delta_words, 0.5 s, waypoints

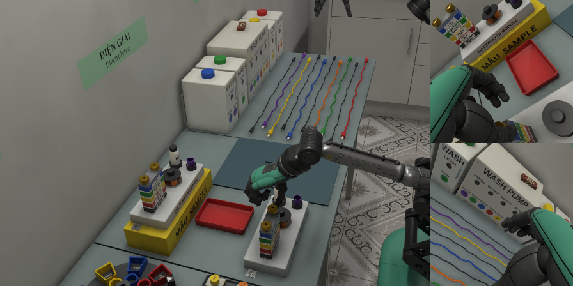R 389 590 1680, 0 100 0, -94 0 35, 96, tips 15 -12 123, 21 106 124, 4 106 125, -13 107 122, -28 104 102. L 68 778 879, 0 100 0, 93 0 -38, 32, tips 15 -23 125, 23 -70 125, 6 -70 126, -10 -40 66, -22 -39 60. Base. Camera 929, -5 56 83, 100 8 0

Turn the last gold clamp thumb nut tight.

R near 1 L down 1 near 41 tipaway 0 close 1t499498499i500500500m500500500r500500499l500500500 B500500500
